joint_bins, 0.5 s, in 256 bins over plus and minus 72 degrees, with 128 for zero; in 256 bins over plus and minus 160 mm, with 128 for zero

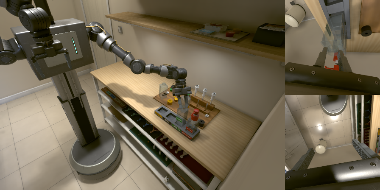R joints 153 13 -121 124 -42 43 -158, 373 -103 510, 0 0 -100, 0 100 0, 110. L joints 51 17 39 41 -52 -71 -16, 733 446 185, 53 -31 -79, 48 87 -3, 31. Torso joints 929. Base. Camera 1085 -205 819, -60 52 -61, 67 74 -2

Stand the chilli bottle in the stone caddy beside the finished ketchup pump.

128 128 128 128 128 128 128 255 127 129 129 128 126 128 128 55 128 128 128 128
